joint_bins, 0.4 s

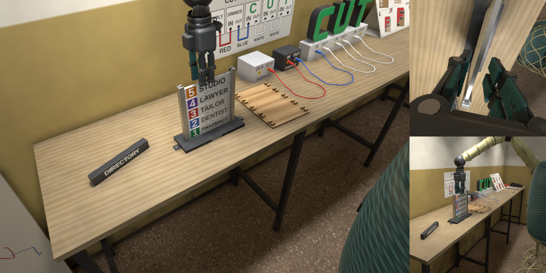R joints 140 16 38 102 -41 -58 -35, 721 -46 235, 0 0 -100, -99 13 0, 30. Torso joints 635. Base. Camera 161 385 613, 60 -45 -66, -64 -77 -5

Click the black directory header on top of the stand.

139 136 143 141 90 154 155 109 128 128 128 128
